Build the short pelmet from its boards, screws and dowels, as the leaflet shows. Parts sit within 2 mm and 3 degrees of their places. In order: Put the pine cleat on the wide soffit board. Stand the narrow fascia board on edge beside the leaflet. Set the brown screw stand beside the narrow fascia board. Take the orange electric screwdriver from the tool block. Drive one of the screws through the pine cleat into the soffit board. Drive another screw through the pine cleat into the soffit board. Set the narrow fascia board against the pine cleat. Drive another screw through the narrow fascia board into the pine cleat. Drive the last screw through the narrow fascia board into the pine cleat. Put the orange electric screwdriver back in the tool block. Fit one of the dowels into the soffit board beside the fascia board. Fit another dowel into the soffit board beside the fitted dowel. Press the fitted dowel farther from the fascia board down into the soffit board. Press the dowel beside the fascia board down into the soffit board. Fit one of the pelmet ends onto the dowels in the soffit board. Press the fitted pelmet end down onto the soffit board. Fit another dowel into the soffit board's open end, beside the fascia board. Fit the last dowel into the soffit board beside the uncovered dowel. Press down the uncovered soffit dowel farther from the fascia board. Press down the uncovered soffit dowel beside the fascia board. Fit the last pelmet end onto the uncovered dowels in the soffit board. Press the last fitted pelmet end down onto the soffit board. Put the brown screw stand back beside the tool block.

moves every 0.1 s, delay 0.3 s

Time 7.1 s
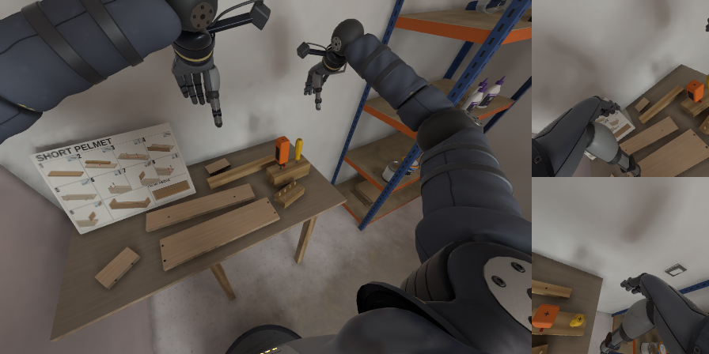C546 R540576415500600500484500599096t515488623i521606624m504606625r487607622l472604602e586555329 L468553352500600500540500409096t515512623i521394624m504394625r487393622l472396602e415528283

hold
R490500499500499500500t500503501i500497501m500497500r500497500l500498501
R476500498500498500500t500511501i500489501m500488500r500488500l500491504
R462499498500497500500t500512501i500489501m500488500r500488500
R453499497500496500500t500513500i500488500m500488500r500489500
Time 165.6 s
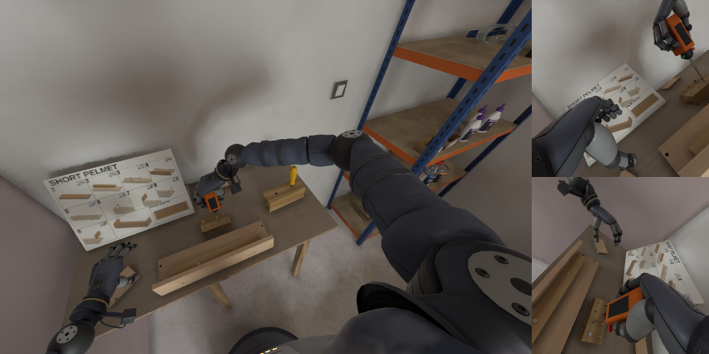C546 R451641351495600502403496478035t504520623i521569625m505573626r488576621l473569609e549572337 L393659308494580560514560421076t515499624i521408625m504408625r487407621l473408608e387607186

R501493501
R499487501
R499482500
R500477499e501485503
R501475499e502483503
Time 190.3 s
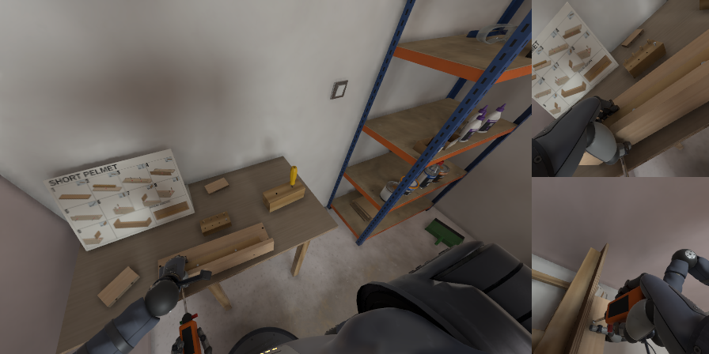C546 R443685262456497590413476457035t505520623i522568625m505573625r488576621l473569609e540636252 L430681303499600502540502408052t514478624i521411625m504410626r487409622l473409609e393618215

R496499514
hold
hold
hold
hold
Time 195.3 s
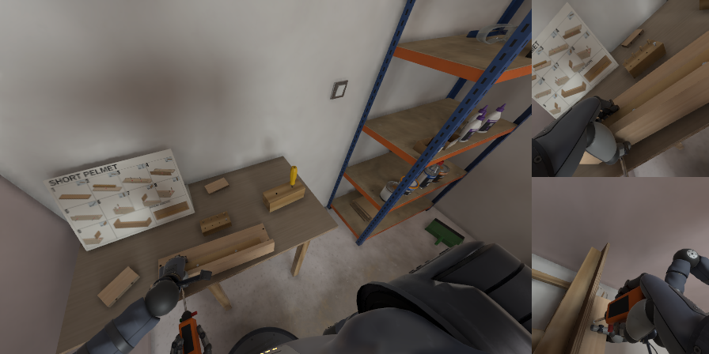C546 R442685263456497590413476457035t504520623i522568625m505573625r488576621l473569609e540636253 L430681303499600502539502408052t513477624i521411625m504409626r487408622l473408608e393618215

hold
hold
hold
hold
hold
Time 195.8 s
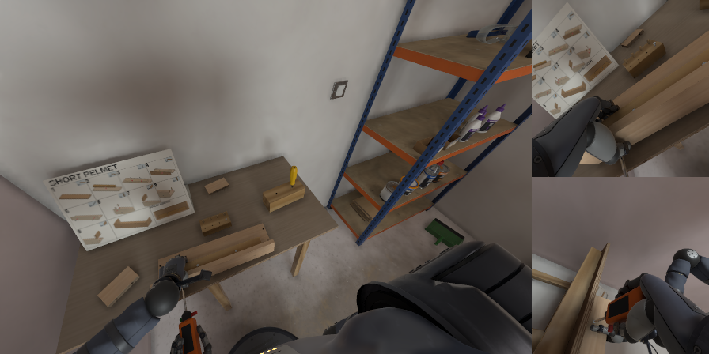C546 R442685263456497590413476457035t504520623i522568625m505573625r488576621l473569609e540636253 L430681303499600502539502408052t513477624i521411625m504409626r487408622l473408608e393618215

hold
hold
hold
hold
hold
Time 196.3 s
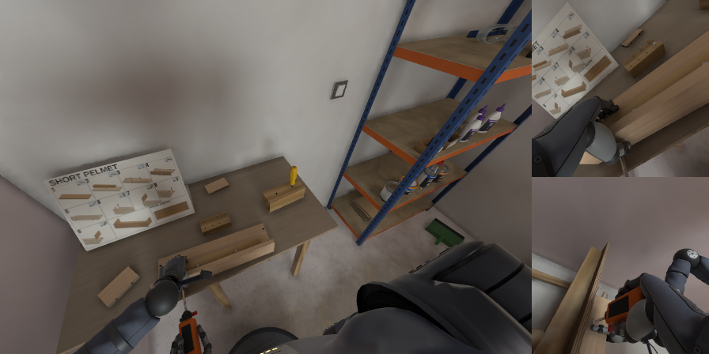C546 R442685263456497590413476457035t504520623i522568625m505573625r488576621l473569609e540636253 L430681303499600502539502408052t513477624i521411625m504409626r487408622l473408608e393618215

R496498514
hold
hold
hold
hold
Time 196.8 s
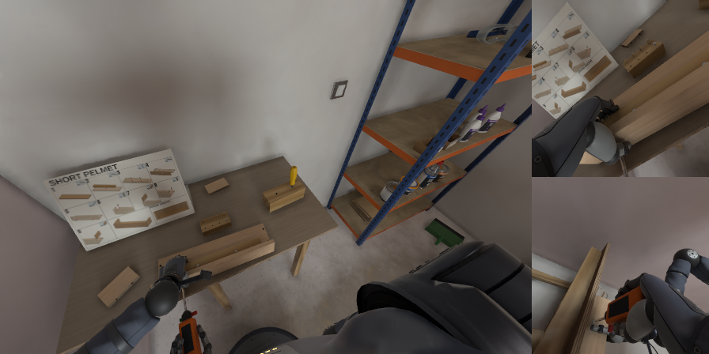C546 R442685264456497590413476457035t504520623i522568625m505573625r488576621l473569609e539636253 L430681303499600502539502408052t513477624i521411625m504409626r487408622l473408608e393618215

hold
hold
hold
hold
R496497514
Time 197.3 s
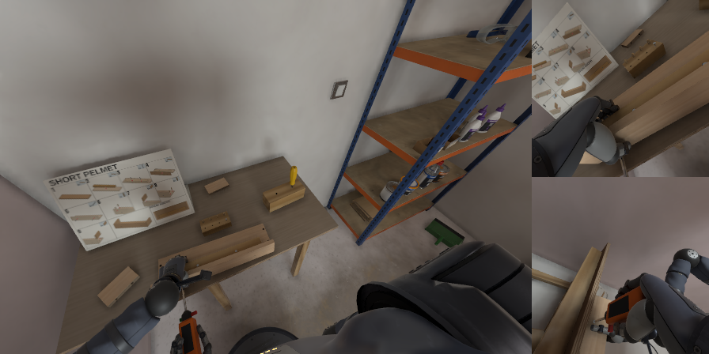C546 R442685264456497590413476457035t504520623i522568625m505573625r488576621l473569609e539636253 L430681303499600502539502408052t513477624i521411625m504409626r487408622l473408608e393618215

hold
R496498515 L507503491
hold
R496498515
R496498515
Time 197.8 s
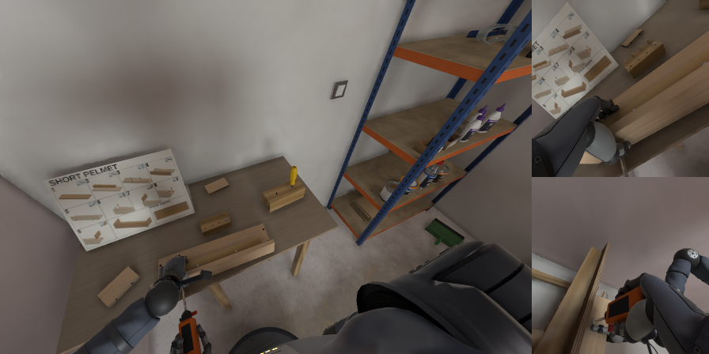C546 R442685264456497590413476457035t504520623i522568625m505573625r488576621l473569609e540636253 L430681303499600502539502408052t513477624i521411625m504409626r487408622l473408608e393618215

hold
R496498515
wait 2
R496497515
hold
R496498515
R496498515 Ll500504501
Lr500507500
hold
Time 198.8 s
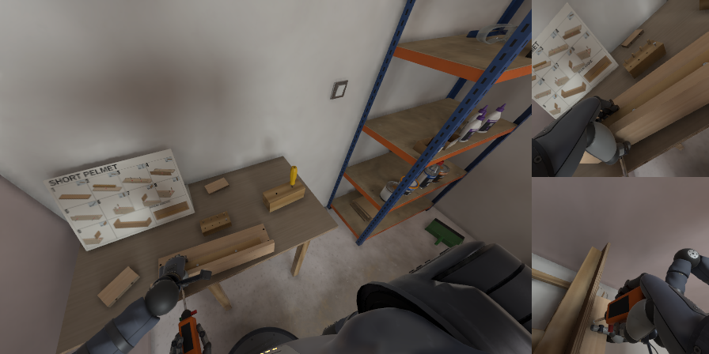C546 R442685264456497590413476457035t504520623i522568625m505573625r488576621l473569609e540636253 L430681304499600502539502408052t513477624i521410625m504409626r487408622l473408608e393618216

R496498516
hold
hold
hold
hold
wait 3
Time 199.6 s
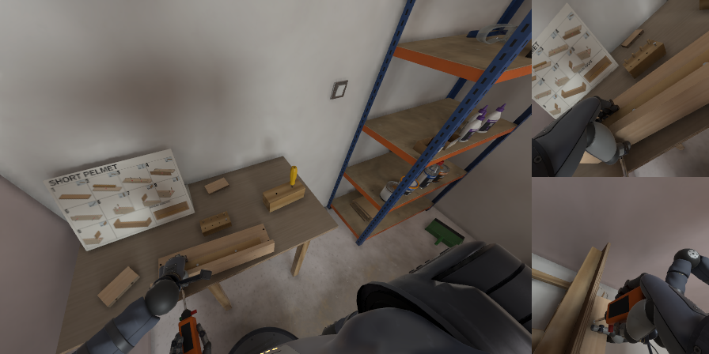C546 R442685264456497590413476457035t504520623i522568625m505573625r488576621l473569609e539636254 L430681304498600502539502408052t513477624i522410625m504409626r487408622l473408608e393618216

R496497515
hold
hold
hold
hold
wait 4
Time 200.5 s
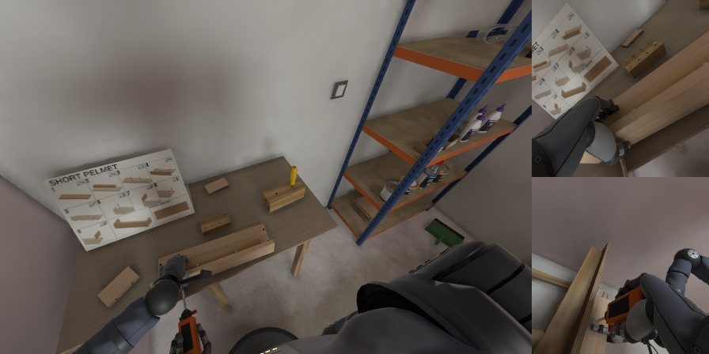C546 R442685264456497590413476457035t504520623i522568625m505573625r488576621l473569609e540636254 L430681304498600502539502408052t513477624i522410625m504409626r487408622l473408608e393618216

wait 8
R496498516
hold
hold
hold
R495497516
hold
hold
hold
L509503488
hold
hold
hold
hold
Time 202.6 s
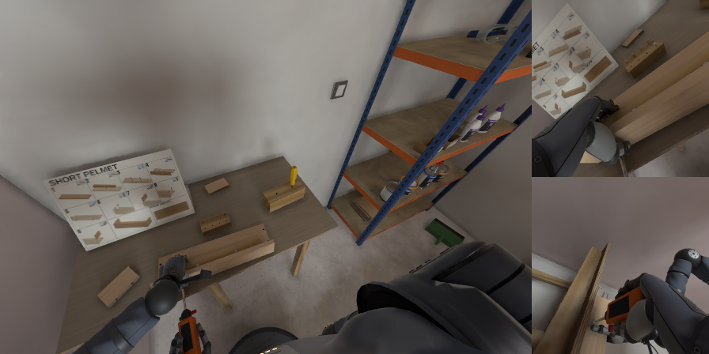C546 R442685264456497590413477457035t503520623i522568625m505573625r488576621l473569609e540636254 L430681304498600502539502408052t513476623i522410625m504409626r487407621l473408608e393618216

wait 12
R496498517
hold
hold
hold
R497497512 L506502493
R499497508 L504502498
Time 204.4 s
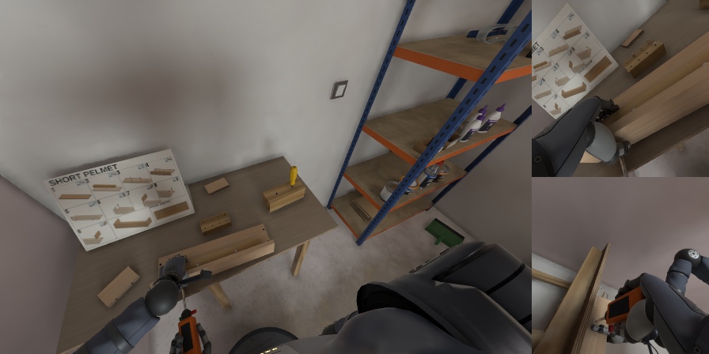C546 R442685264456497590413477456035t503520623i522568625m505573625r488576621l473569609e539636254 L430681304498600502539503408052t513476623i522410625m504408626r487407621l473408608e393618216

R501498504 L502501502
R503499499 L500500505i499537493
R505499493t511535489i499484495r500496499 L500500505t508456480i499535493m500522496r500506500l499502501
R507500487 Li499532494m500519497r500506500
R509500482
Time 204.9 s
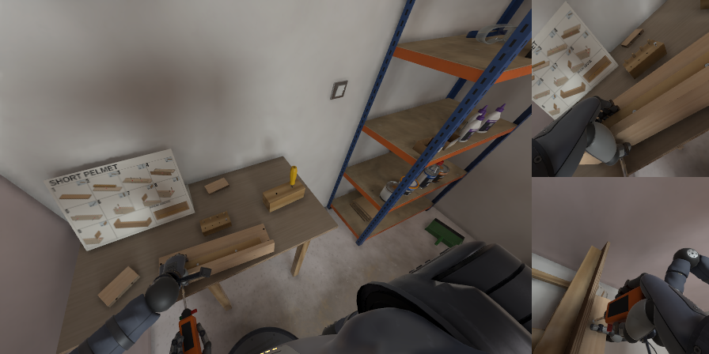C546 R442685264457497590413475457036t507520623i522569625m505573626r488575621l473569609e539636254 L429681305499600501539501408052t512481624i521414626m504413626r487411622l473411609e393618217

R508499482t506536488 Lr500505500
R505499489 Lt508452480
Lt508452479
hold
Rt506535489 Lt508453480
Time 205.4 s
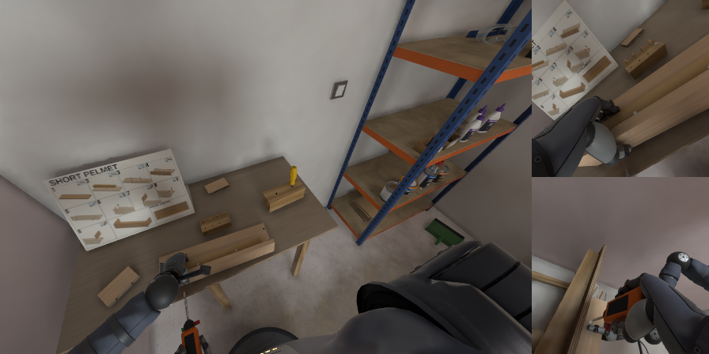C546 R446685257457497590413474458036t508520623i522569625m505573626r487575621l473569609e541636250 L429681306500600500540501408052t512482624i521415625m504414626r487412622l473411609e393618218

hold
Lt508452479
Rt505535489
Ll501500500
Rt504534489i498484495
hold
Ll499502501
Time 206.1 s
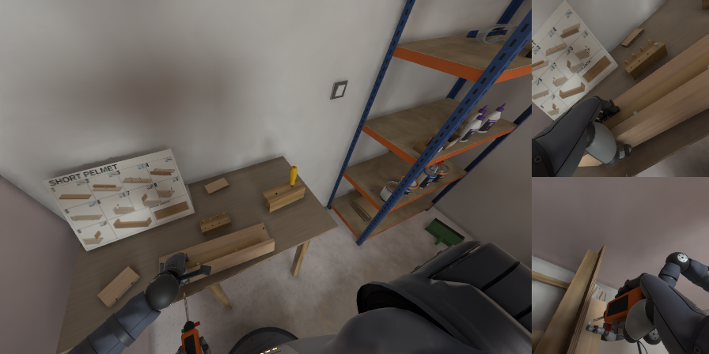C546 R446685257457498590413474458036t507521623i522569625m505573626r487575621l473569609e541636249 L430681306500600500540500408052t512482624i521415625m504414626r487412622l473411609e393618218

hold
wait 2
Ll500501500
Rt504533489r501496500
hold
Ll501502501
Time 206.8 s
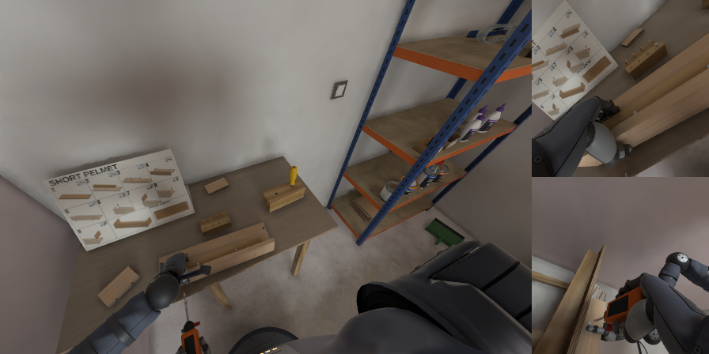C546 R446685257457498590413474458036t506521623i521569625m505573626r487575621l473569609e541636249 L430681306500600500540500408052t513482624i521415625m504414626r487412622l473412609e393618218

Ll501503501
Lt507452479
Ll500501500
Lt506456483i499528495m500516497
Rt503533489r501495499 Lt502479495i500513499m500507499r500502500
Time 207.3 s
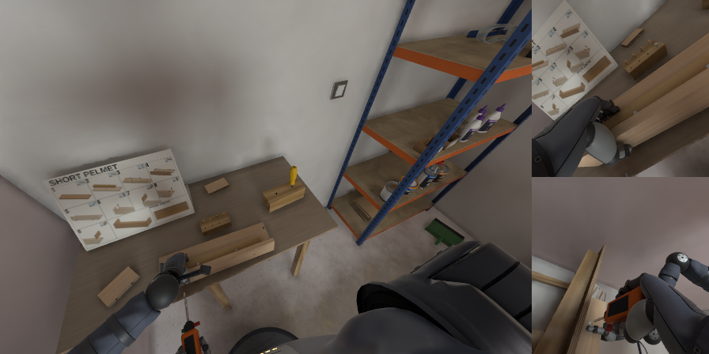C546 R446685257457498590413474458036t505521623i521569625m505573626r487575622l473569609e541636249 L430681306500600500540500408052t513482624i521415625m504414626r487412622l474412610e393618218

Lt500501500i500499500m500499500r500499500l501502501
Lt500502500i500498500m500498500r500498500l501501500
Lt500502500i500497500m500497500r500496500l500499500
Lt500502500i500496500m500496500r500496500l500496499
Lt501512500i500491500m500491500r500491500l499491497
Lt502516500i500490500m500490500r500490500l499490496
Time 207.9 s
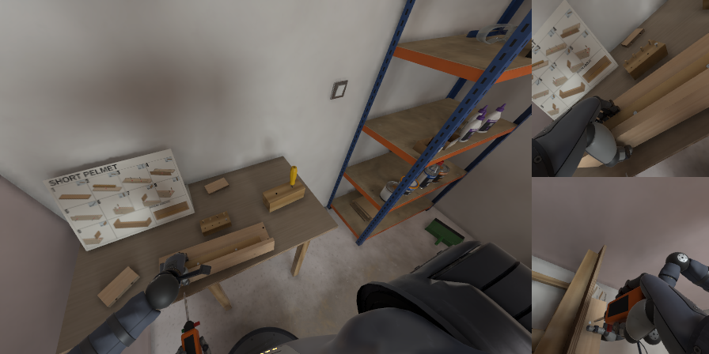C546 R446685257457498590413474458036t505521623i521569625m505573626r488575622l473569609e541636249 L429681306500600500540500408057t513485624i521413625m504412626r487411622l474412609e393618218

Lt502512500i500495500m500495500r500494500
Lt501505500i500501500m500501500r500501500l499498499
Li500505500m500505500r500505500l499502501
Lr500506500l499504502
hold
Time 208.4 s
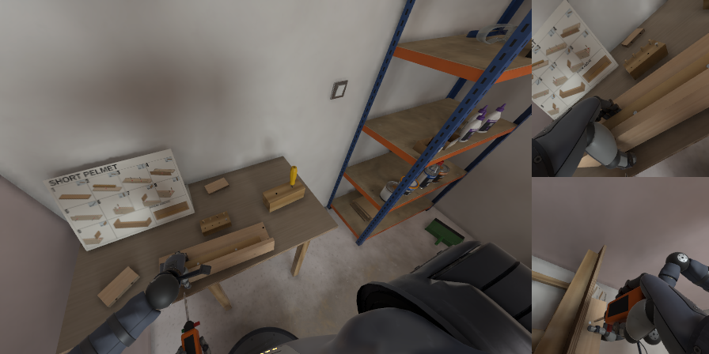C546 R446685257457498590413474458036t505521623i521569625m505573626r488575622l473569609e541636249 L429681306500600500540500408082t514499624i521403626m504402626r487401622l473401605e393618218

hold
Rt502533489 L500490500
L500478500
L500467500t501499500l500501500
Re501500496 L500464500e489490505
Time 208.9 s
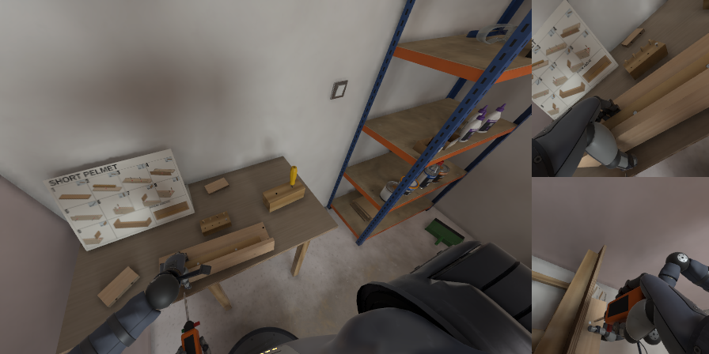C546 R446685257457498590413474458036t505521623i521569625m505573626r488575622l473569609e541636249 L430681306500600500540500408077t514499624i521408625m504407626r487407622l472405607e393618218

L500476499
Re503500492
Re504500489 L500499500
R498494494500501500500 L498489502503502500500
R495486486501502500500 L496475505508505500500
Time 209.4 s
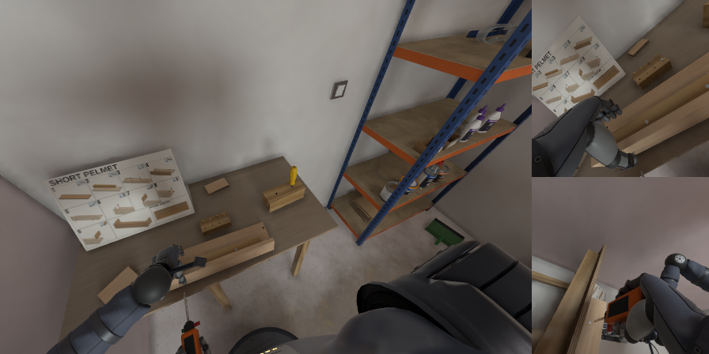C546 R446685257457497590413474458035t504521623i521569625m505573626r488576622l473569609e542636247 L430666306500600501540501408076t515499624i521408625m504407626r487407622l472406607e389615219

R495473486502503501500 L491474508513507500500
R496462491503504501500 L487483511515508500500
R501464510503502502500 L485492515516509500500
R508471532502498503500e530502519 L483498518516509499500
R511482548501495503500e531502533 L482501519516509499500
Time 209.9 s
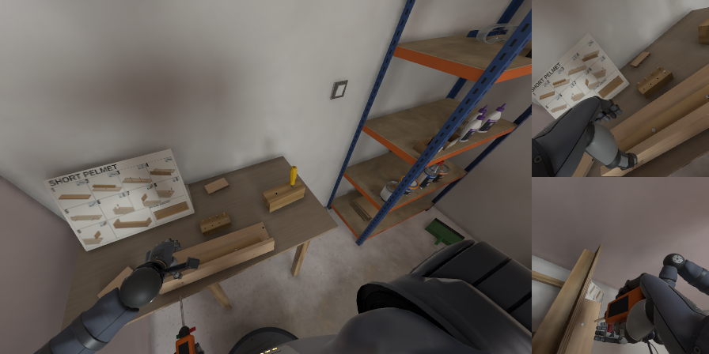C546 R444676252460495592412474461035t504521623i521569625m505573626r488576622l473569609e546636242 L427658309500599515533514407076t515498624i521408625m504407626r487407622l472406607e384610214

R511490553499494503500 L482501520516509500500
R510494554499494503500 L482502519516509500500
R509495553499493503500 L482503517516509500500
R507493552497493503500 L486508514516509499500
R506490552494494502500 L490514512515508499500
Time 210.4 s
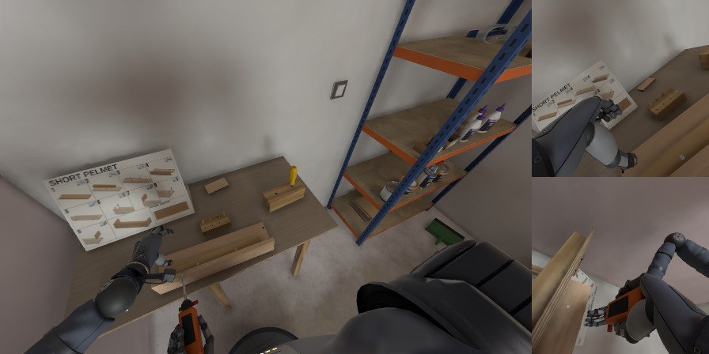C546 R448665272455492589416471455035t504521623i521569625m505573626r488576622l473569609e560636259 L417656320506590543517542411076t515498624i521408625m504407626r487407622l472406607e382608206

R503485548489496500500 L493516508512507500500
R498479541485497497500 L495514503509505500500
R494475535483497496500 L497509500505502500500
R493475532483498496500e511495506
R494478526484498496500 L500499500501500500500
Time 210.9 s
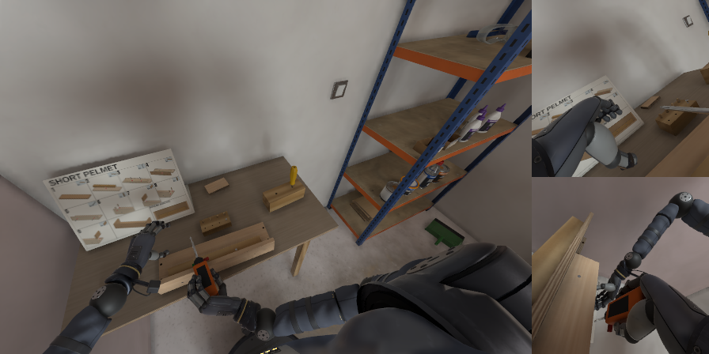C546 R450660300446503584421462451035t504521623i521569625m505573626r488576622l473569609e569631280 L411662328515576563504563423076t515498624i521408625m504407626r487407622l472406607e398622202

R496482521487498497500
R497485519489499497500
R496485517490499497500
R496485515491498499500
R496486515492498499500e501485540 L500500500
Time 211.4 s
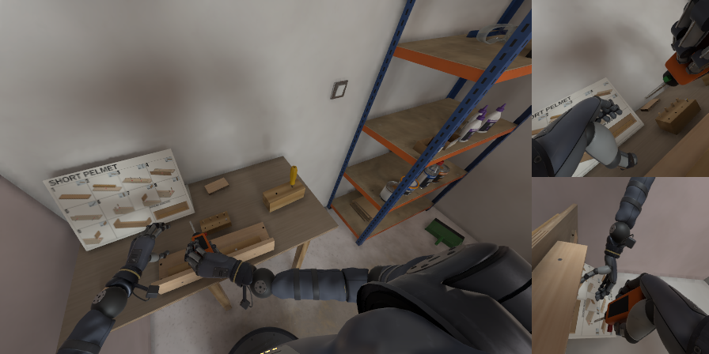C546 R447649316444531577420455460035t504521623i521569625m505573626r488576622l473569609e572630279 L410663328516574565503566425076t515498624i521408625m504407626r487407622l472406607e401623202

R497489516491499497500e500480546
R498489517490499496500e499474549
R499486520487499494500
R502485523484500492500
R505488523484500489500
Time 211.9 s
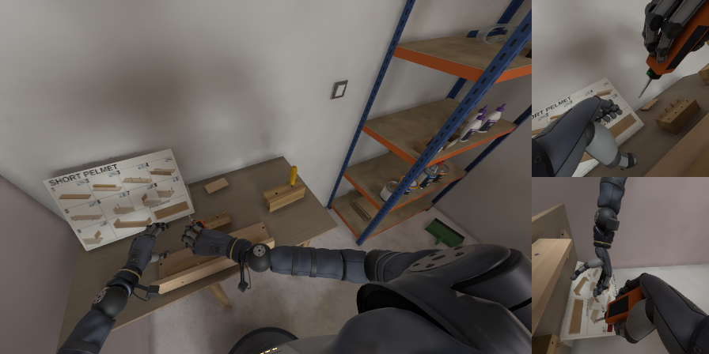C546 R445643324444546568419452466035t504521623i521569625m505573626r488576622l473569609e571622298 L410663328516574565503566425076t515498624i521408625m504407626r487407622l472406607e401623202

R507490520485500488500
R508490519485501488500
R508491519485501488500
R508491519485501487500
R507491519485500487500
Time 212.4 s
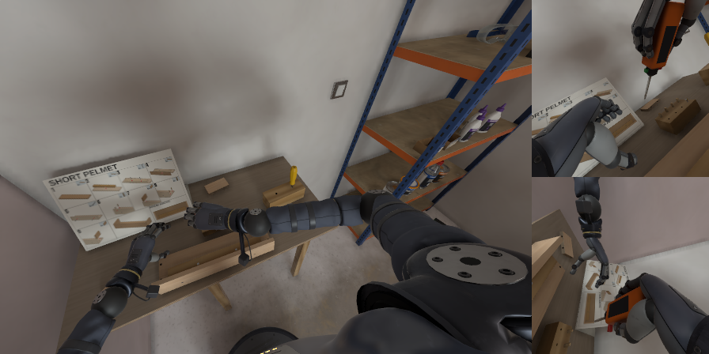C546 R448638335455573552411460478035t504521623i521569625m505573626r488576622l473569609e569595325 L410663328516574565503566425076t515498624i521408625m504407626r487407622l472406607e401623202

R506490519485500488500
R506490518487501489500
R505492513490501492500e478444509
R503494508493501495500
R502495506495500495500
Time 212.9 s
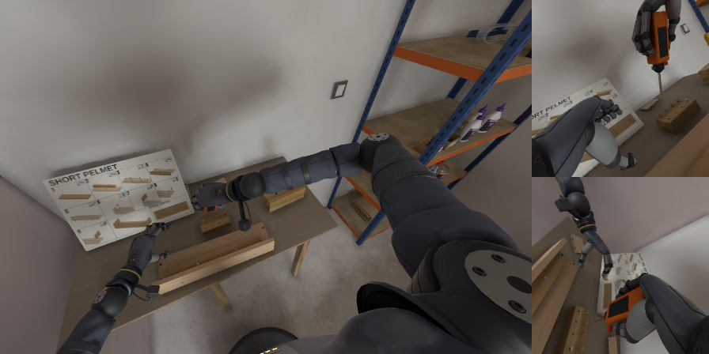C546 R453635345474592529403477488035t503521623i521569625m505573626r488576622l473569609e561562337 L410663328516574565503566425076t515498624i521408625m504407626r487407622l472406607e401623202

R503495509496501495500t504533490i500485496e479466499
R503495510496502496500e492486499
R504497510493501494500e503510501
R506497514489500491500t504532491i499487496r500495499e506524502
R506502511489500492500e505525501
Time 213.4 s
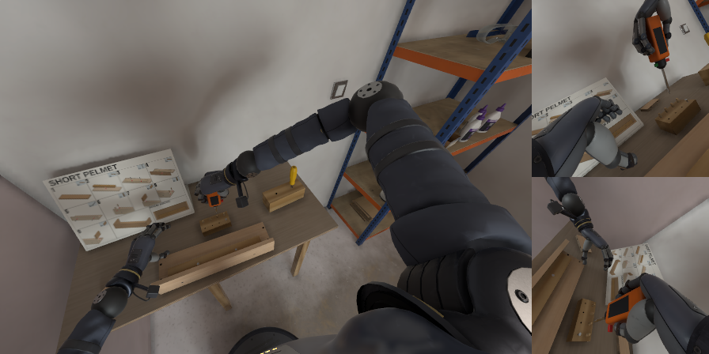C546 R455633351486597517401487492035t503521623i522568625m505573626r488576622l473569609e551544338 L410663328516574565503566425076t515498624i521408625m504407626r487407622l472406607e401623202

R503513505494500496500t504531491e499521502
R500515501e498515500
R499507499t505530492m500489497r501496499e499506500
Re500499500
hold
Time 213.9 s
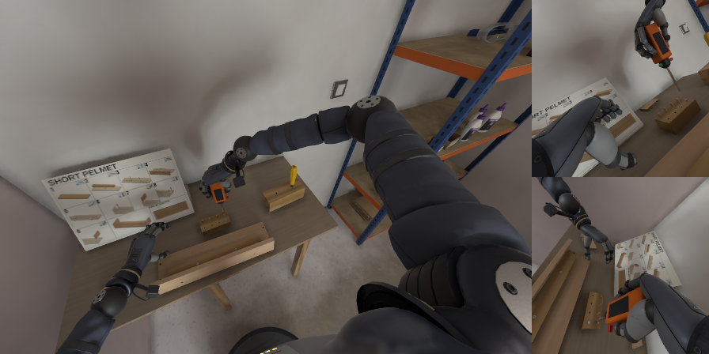C546 R457636355496600503400496494035t503520623i521568625m505573626r487576622l473569609e552555339 L410663328516574565503566425076t515498624i521408625m504407626r487407622l472406607e400623202

hold
hold
R500502500498499500500
R500506500496498500500t505531491
R501507500
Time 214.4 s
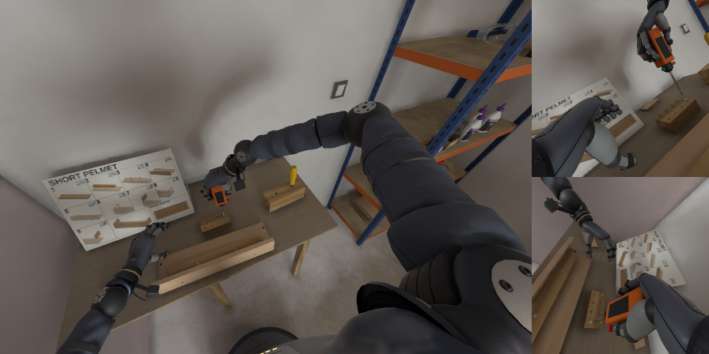C546 R457637355496600504400496494035t503520623i521568625m505573626r487576621l473569609e552556339 L410663328516574565503566425076t515498624i521408625m504407626r487407622l472406607e400623202

R501505500
R500503500t505532490m500489496
R500503499
R500503499
R500503499t506533490i499486496
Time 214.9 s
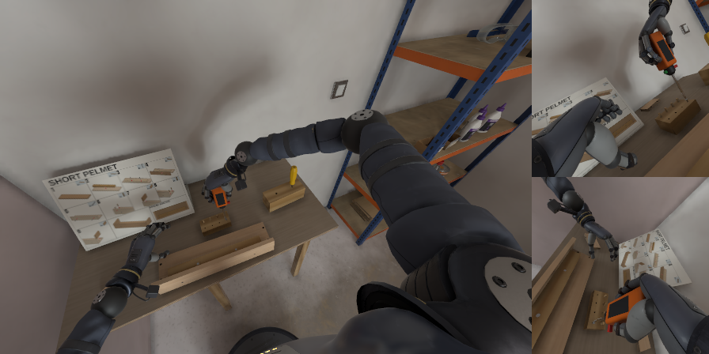C546 R458641355496600500400496492035t503520623i521568625m505573626r487576621l473569609e552560338 L410663328516574565503566425076t515498624i521408625m504407626r487407622l472406607e400623202

hold
hold
hold
R500498500
R500493500
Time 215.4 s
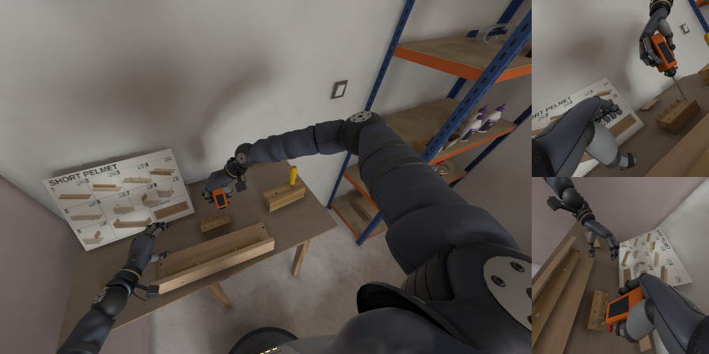C546 R457641355496600500400496492035t503520623i521568625m505573625r487576621l473569609e552561339 L410663328516574565503566425076t515498624i521408625m504407626r487407622l472406607e400623202

R500487500
R500482500e504487500
R500477499e502485501
R500475499e504484501
R501478499e504488500
